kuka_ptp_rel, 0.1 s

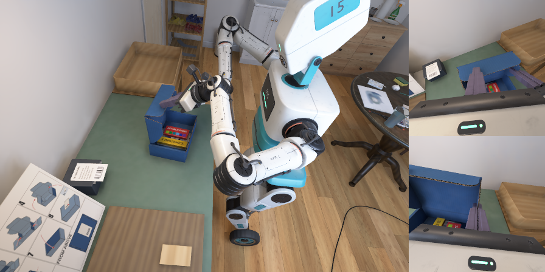R joints 113 24 -122 128 31 -86 121, 539 -100 164, 90 -5 -42, -5 -100 0, 2. L joints 104 39 -85 120 59 -74 71, 545 61 259, 75 -25 -62, -30 -95 3, 0. Torso joints 344. Base. Camera 398 709 826, -3 -67 -74, -99 -8 11

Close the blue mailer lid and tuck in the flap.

R: GRIP(0.0)
L: PTP_REL {A1 -0.45, A2 -0.81, A3 1.26, A4 -4.61, A5 4.09, A6 0.68, A7 -1.88}
L: GRIP(0.2)
